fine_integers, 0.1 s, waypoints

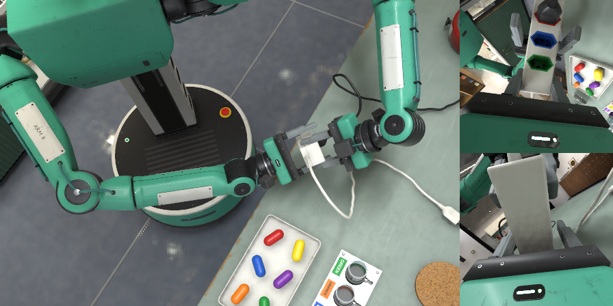R 441 427 136, -9 98 15, 81 16 -56, 76. L 484 396 190, -22 -82 -53, 81 15 -56, 48. Camera 905 268 1208, -42 -4 -91, 23 96 -15
44065,42700,13567,-12582,-7380,-7230,7600,48394,39567,19049,13249,21540,-13382,4779

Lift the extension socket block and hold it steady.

43847,45329,14049,-12760,-7454,-7193,7600,48416,39568,19042,13272,21570,-13392,3771
